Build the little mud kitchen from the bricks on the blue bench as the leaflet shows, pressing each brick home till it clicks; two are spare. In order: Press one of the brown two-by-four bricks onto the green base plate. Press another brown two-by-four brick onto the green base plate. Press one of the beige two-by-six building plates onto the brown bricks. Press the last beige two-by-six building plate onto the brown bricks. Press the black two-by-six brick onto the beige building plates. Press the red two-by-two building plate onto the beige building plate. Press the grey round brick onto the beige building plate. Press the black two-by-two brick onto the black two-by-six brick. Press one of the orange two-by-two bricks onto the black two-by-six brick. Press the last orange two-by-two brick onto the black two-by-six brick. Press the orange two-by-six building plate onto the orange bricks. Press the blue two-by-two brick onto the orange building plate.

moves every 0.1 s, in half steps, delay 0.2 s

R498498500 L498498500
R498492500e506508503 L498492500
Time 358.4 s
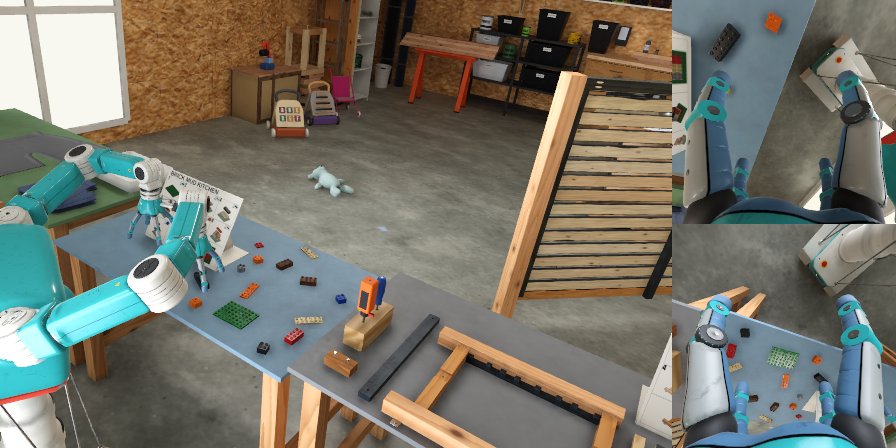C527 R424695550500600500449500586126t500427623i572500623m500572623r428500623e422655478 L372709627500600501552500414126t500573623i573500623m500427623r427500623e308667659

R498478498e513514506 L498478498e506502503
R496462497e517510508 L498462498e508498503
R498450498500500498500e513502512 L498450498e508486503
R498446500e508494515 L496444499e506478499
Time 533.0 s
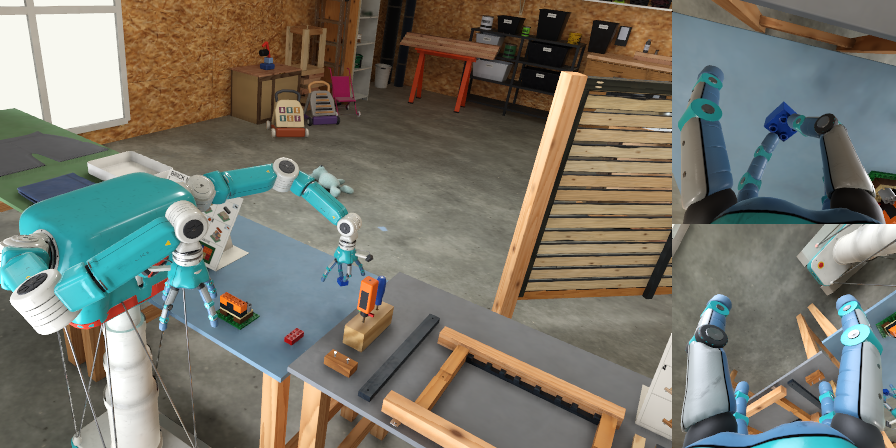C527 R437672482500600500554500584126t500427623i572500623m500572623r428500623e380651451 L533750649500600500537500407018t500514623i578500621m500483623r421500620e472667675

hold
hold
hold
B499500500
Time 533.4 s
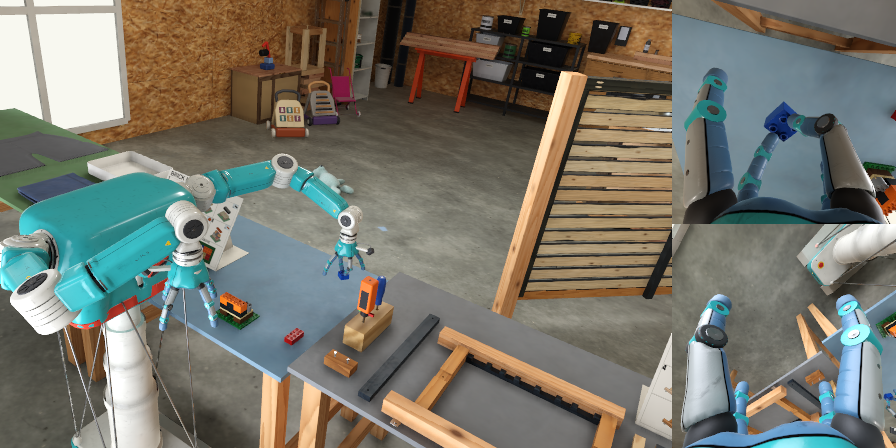C527 R437672482500600500554500584126t500427623i572500623m500572623r428500623e380651451 L533745649500600500537500407018t500514623i576500622m500483623r425500622e471665676

B490500500
B476500500
B464500501
L493492507 B460500502
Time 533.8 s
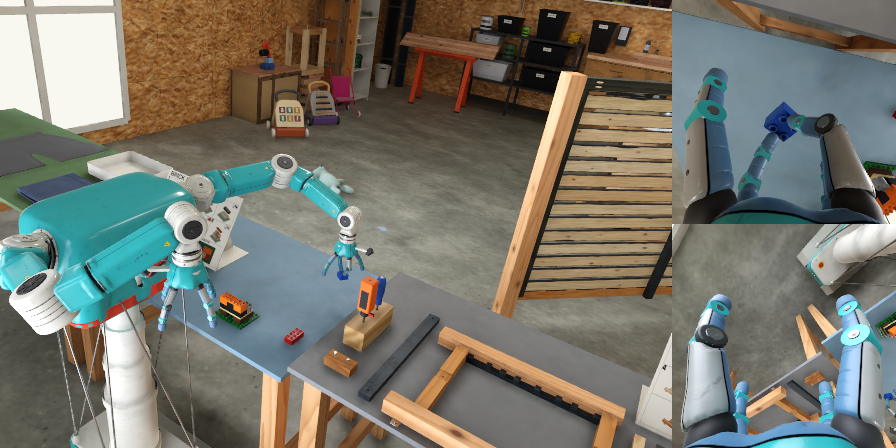C527 R436673483500600500554500584126t500427623i572500623m500572623r428500623e378651452 L531746650500600501537501407018t500514623i576500622m500483623r425500622e469665677

B464500502
B476500502
hold
hold
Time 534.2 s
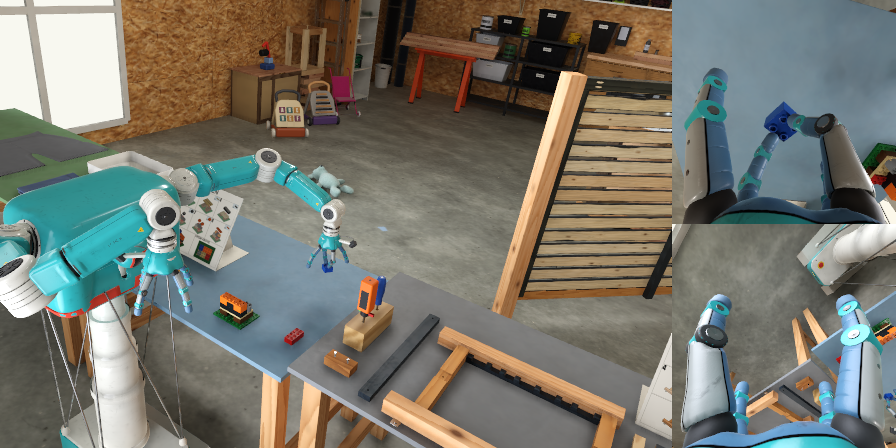C527 R421672492501600500554500584126t500427623i572500623m500572623r428500623e364650460 L517745659501600500537500407018t500514623i576500622m500483623r425500622e456665685

hold
hold
hold
hold
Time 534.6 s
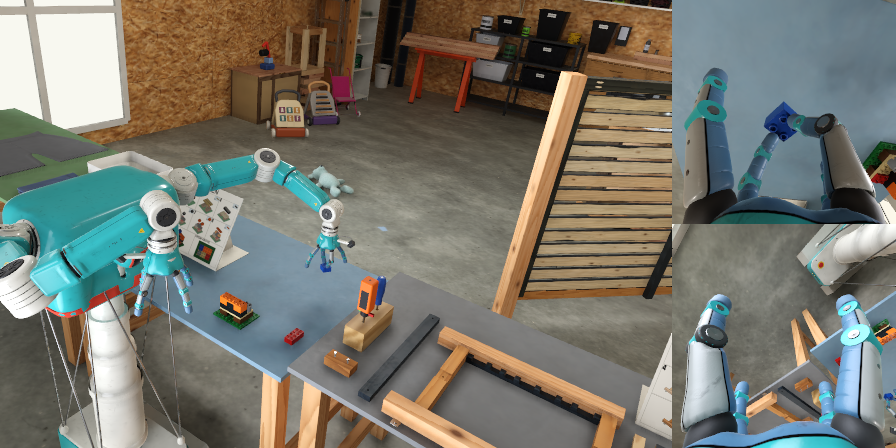C527 R421673493500600500554500584126t500427623i572500623m500572623r428500623e363651461 L516745660500600500537500407018t500514623i576500622m500483623r425500622e454665687

hold
hold
hold
L483496490500496500500 B500500500
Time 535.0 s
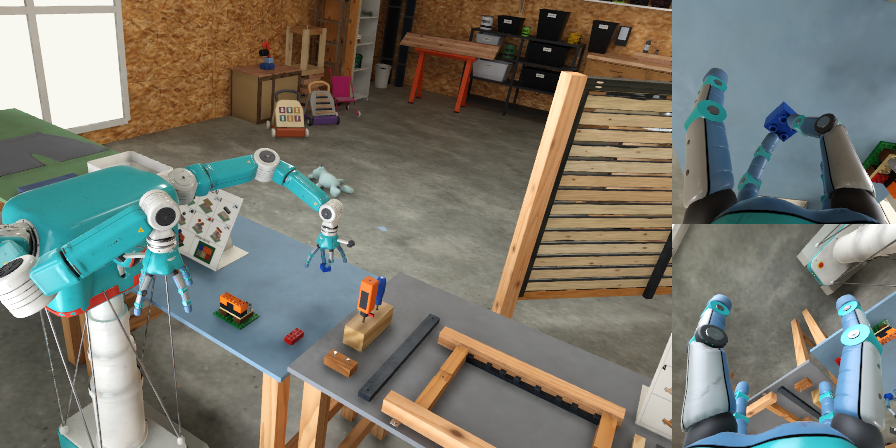C527 R421673493500600500554500584126t500427623i572500623m500572623r428500623e363651461 L516745660500600500537500407018t500514623i576500622m500483623r425500622e454665687

L467494477500492500500
L450490465500488500500
L439488456500486500500
L428488446500484502500
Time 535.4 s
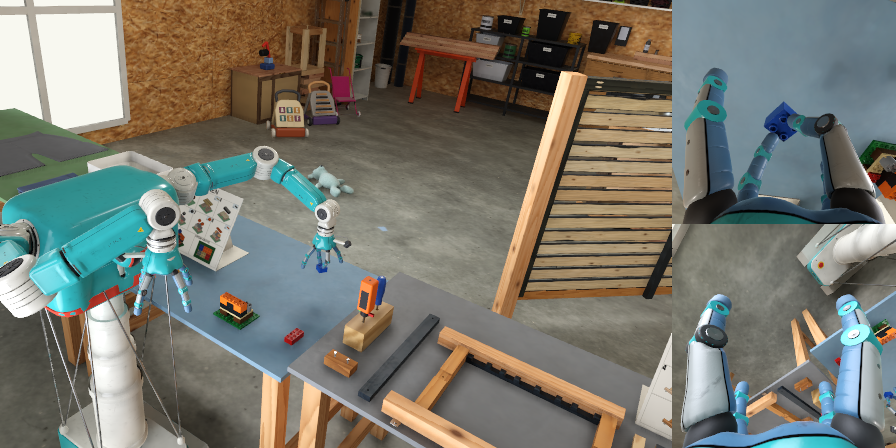C527 R421673493500600500554500584126t500427623i572500623m500572623r428500623e363651461 L512745657500600501541500409018t500514623i576500622m500483623r425500622e453664688

L421488441500482502500
L419490441500480500500
L419492441500480500500
L417494439500480502500
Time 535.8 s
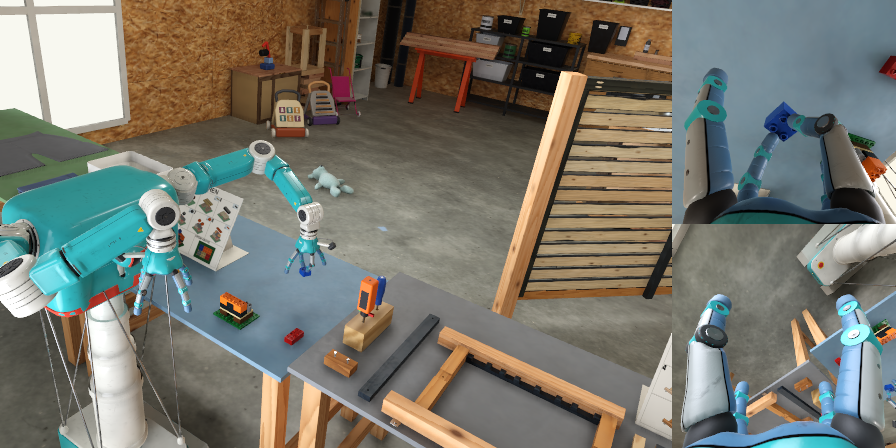C527 R421673493500600500554500584126t500427623i572500623m500572623r428500623e363651461 L496743644500600501552500415018t500514623i576500622m500483623r425500622e450660691

L417496439500480502500
L417500439500480502500
L417502441500480500500
L419502441500478500500e524510471
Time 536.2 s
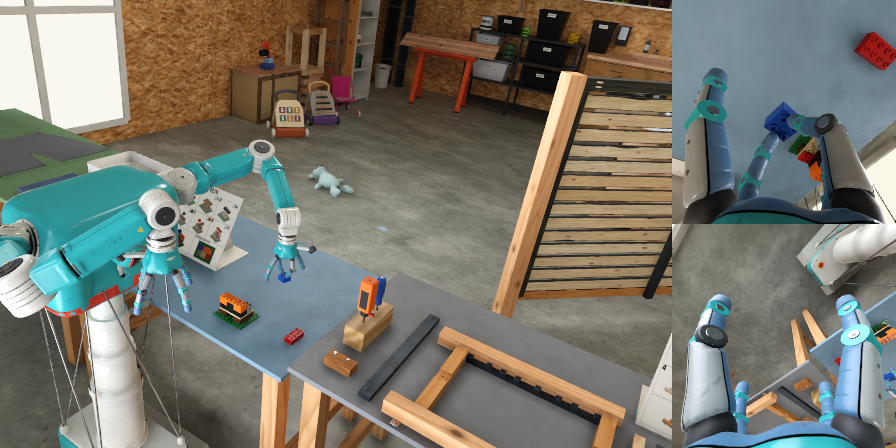C527 R421672493500600500554500584126t500427623i572500623m500572623r428500623e363651461 L479742631500600500564500423018t500514623i576500622m500483623r425500622e450659691

L419504439500480502500
L421506441500480502500
L426510448500482500500
L437510455500484500500
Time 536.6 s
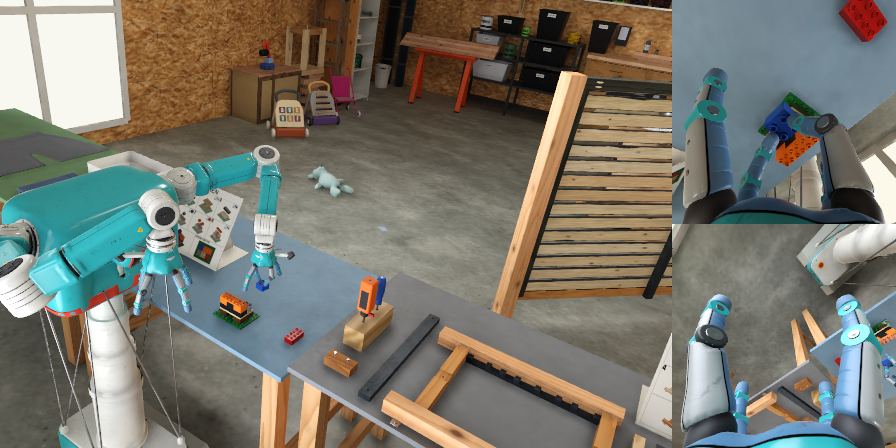C527 R421672493500600500554500584126t500427623i572500623m500572623r428500623e363651461 L461743617500600500575500434018t500514623i576500622m500483623r425500622e455662685

L452512465500488502500
L467518477500492502500
L480520487
L491512495
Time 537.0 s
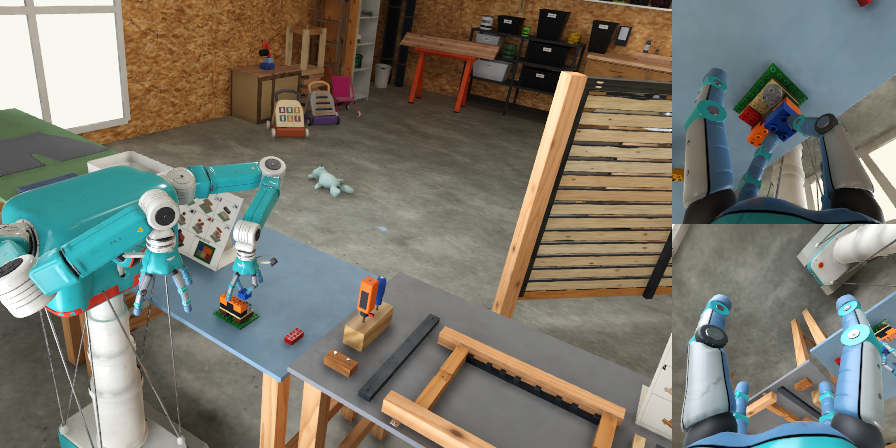C527 R421672493500600500554500584126t500427623i572500623m500572623r428500623e363651461 L449746608499600500581501442018t500514623i576500622m500483623r425500622e461669676

hold
hold
hold
hold
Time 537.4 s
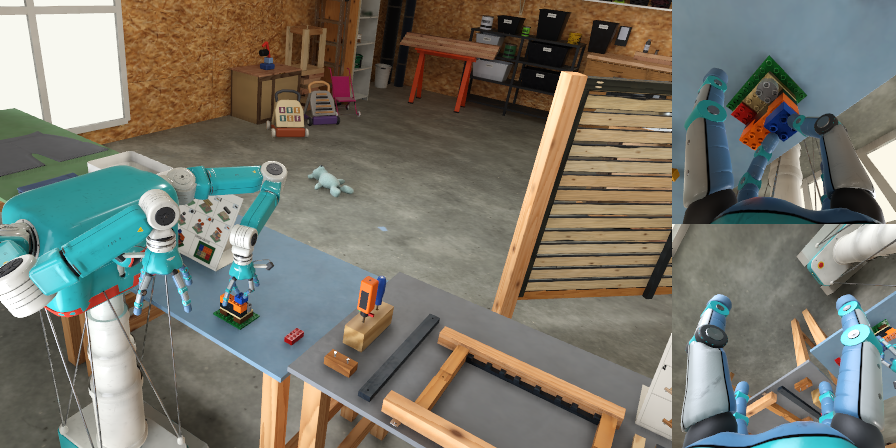C527 R421672493500600500554500584126t500427623i572500623m500572623r428500623e363651461 L448749607499600500582501443018t500514623i576500622m500483623r425500622e462672674

hold
hold
L500498500
hold
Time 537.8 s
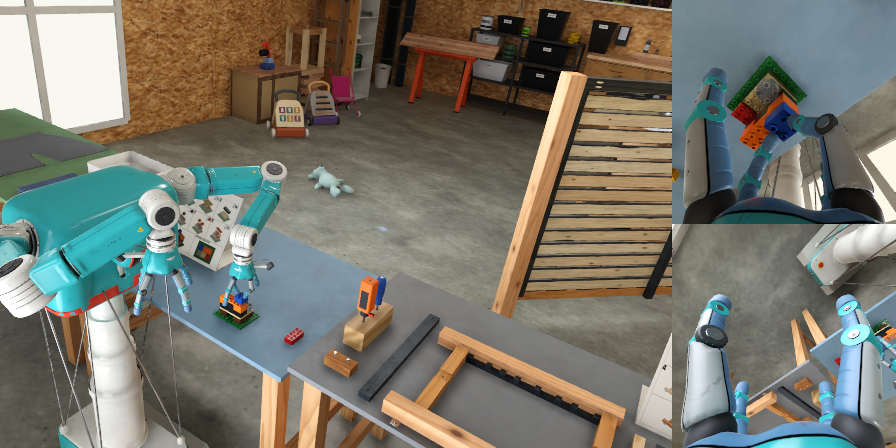C527 R421672493500600500554500584126t500427623i572500623m500572623r428500623e363651461 L448749607499600500582501443018t500514623i576500622m500483623r425500622e462672674

hold
hold
L496502503500500498500
L494506503
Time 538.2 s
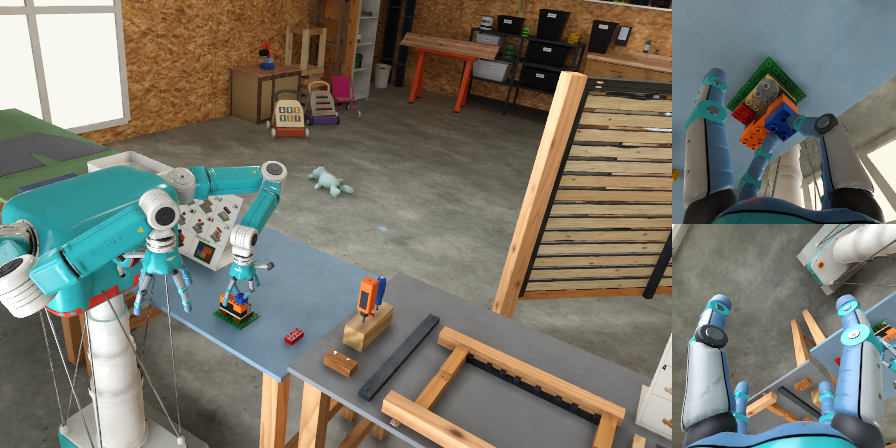C527 R421672493500600500554500584126t500427623i572500623m500572623r428500623e363651461 L448749606499600500582501443018t500514623i576500622m500483623r425500622e462672674

L494508503
L496506501
hold
hold
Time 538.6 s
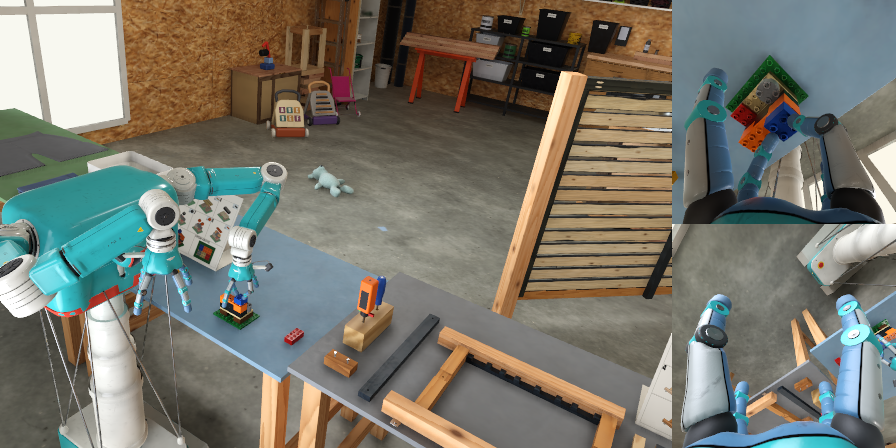C527 R421672493500600500554500584126t500427623i572500623m500572623r428500623e363651461 L447751607500600500582500443018t500514623i576500622m500483623r425500622e462673673

L500508502
L498516502
L497518504
L499518504
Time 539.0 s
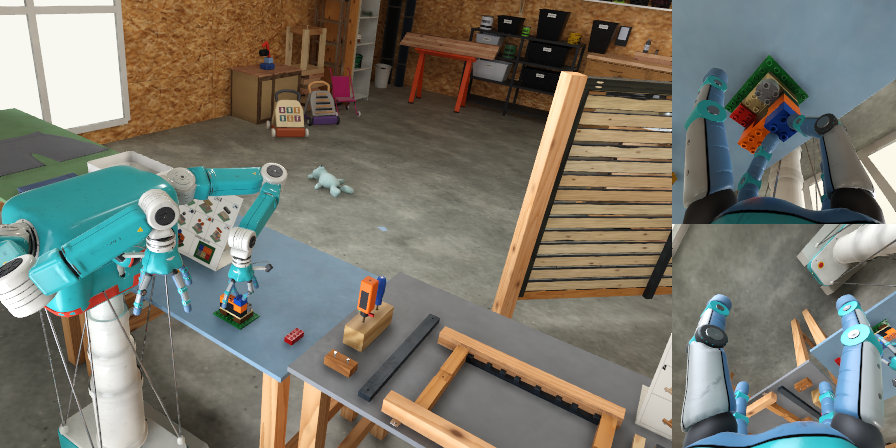C527 R421672493500600500554500584126t500427623i572500623m500572623r428500623e363651461 L447752607500600500582500443018t500514623i576500622m500483623r425500622e462673673

L499520504
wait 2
L499508504t500492497i502500499m500513495r498500499
L500500502t500497498i510500495m500508497r492500496
L500498502t500502500i515500491m500501500r484500491
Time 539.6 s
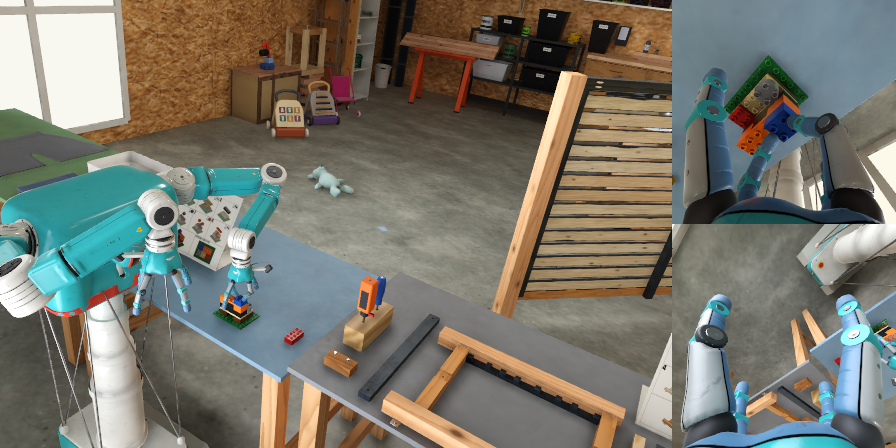C527 R420672493500600500554500584126t500427623i572500623m500572623r428500623e363651461 L447752607500600500582499443018t500514622i576500622m500482623r425500622e462674673

L500494502t500504500m500499500
L498482502t500504501i508500494r489500492
L498468500r492500494
L498450500i505500496e499464504
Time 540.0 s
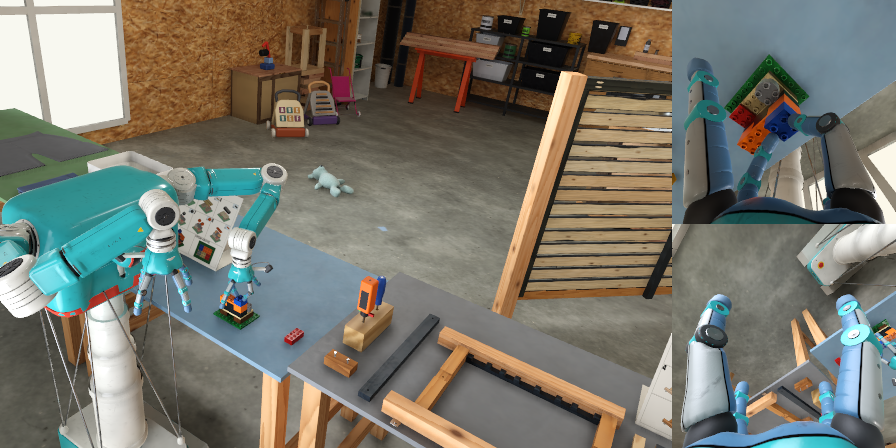C527 R421672493500600500554500584126t500427623i572500623m500572623r428500623e363651461 L447752607500600500582500443019t500516623i587500616m500483623r413500615e462674673

L498434502t500504500m500496500r495500497
L498424502t500512500m500487500
L498422500t500518500i503500497m500482500
L500432500i503500497
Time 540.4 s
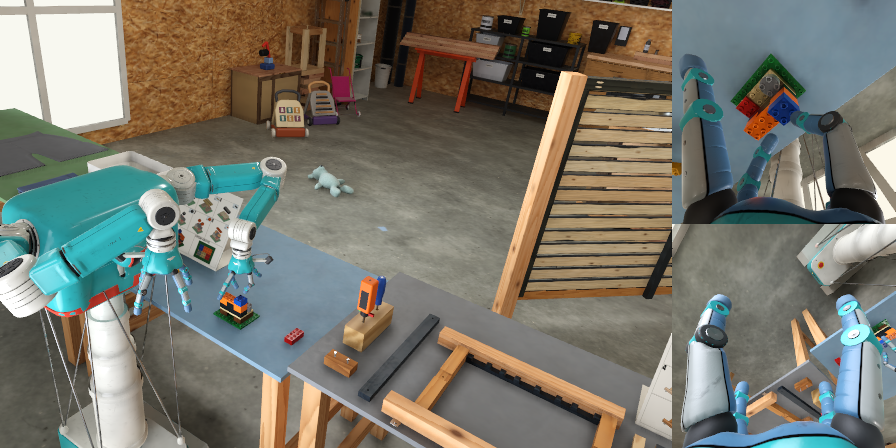C527 R421672493500600500554500584126t500427623i572500623m500572623r428500623e363650461 L447744607500600500582500443023t500519623i590500614m500482623r405500609e462667675

L498448500500500500500r499500499
L498472502i504500497
hold
hold
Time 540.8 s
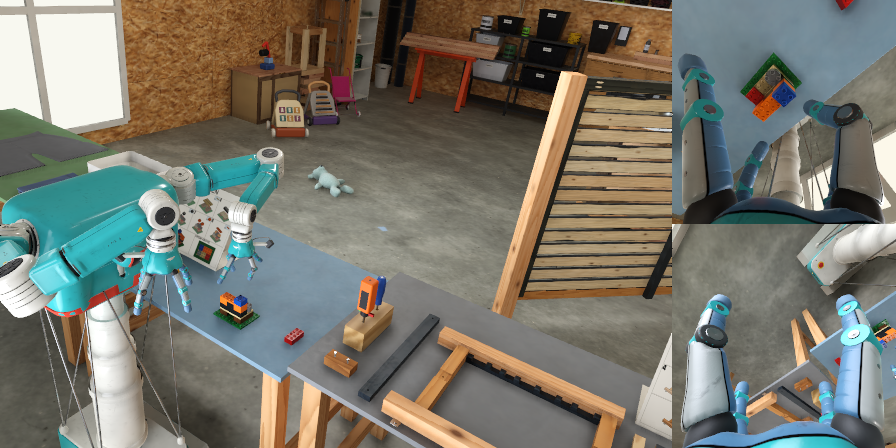C527 R421672493500600500554500584126t500427623i572500623m500572623r428500623e363651461 L447729607500600500582500443056t500536623i591500613m500466623r405500610e460660677

Li503500497
Li503500497
hold
Li502500498
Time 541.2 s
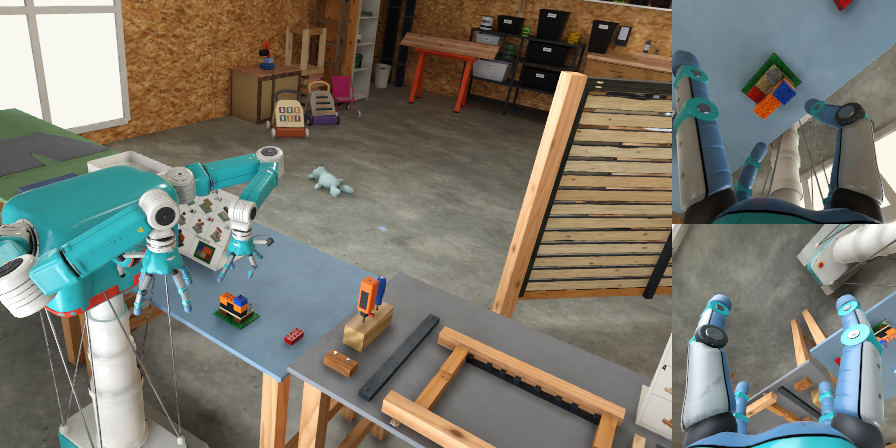C527 R421672493500600500554500584126t500427623i572500623m500572623r428500623e363651461 L447727607500600500582500443060t500537623i594500611m500463623r405500610e460659677

hold
L498496500
Li502500498
hold
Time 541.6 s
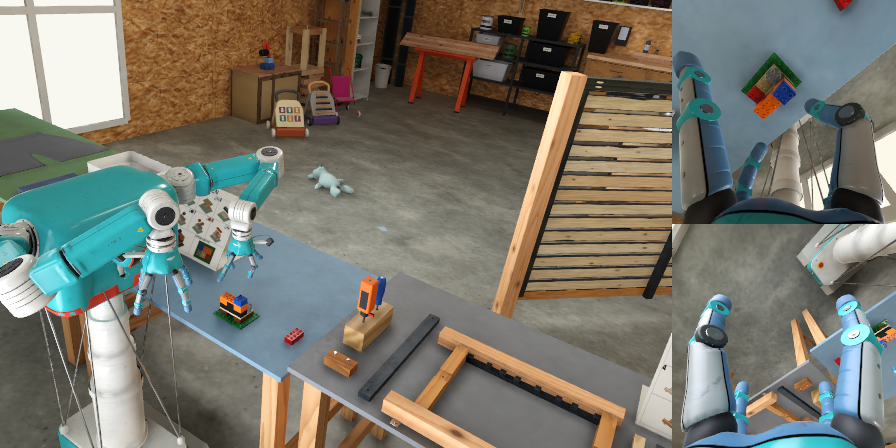C527 R421672493500600500554500584126t500427623i572500623m500572623r428500623e363651461 L447727607500600500582500443060t500537623i593500612m500463623r405500610e460659677

Li502500498
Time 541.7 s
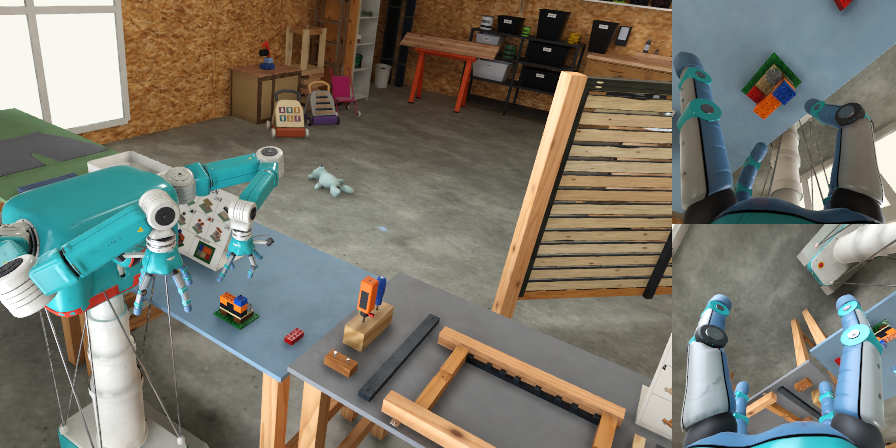C527 R421672493500600500554500584126t500427623i572500623m500572623r428500623e363651461 L447727607500600500582500443060t500537623i592500612m500463623r405500610e460659677

Li502500498
Li502500498
hold
hold
Li504500497
hold
hold
Li503500497
Li503500497
Li503500497
Li502500498
hold
hold
Li502500498
Li502500498
Li502500498
hold
hold
Li504500497
hold
hold
Li503500497
Li503500497
Li503500497
Li502500498
hold
hold
Li504500496
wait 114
done
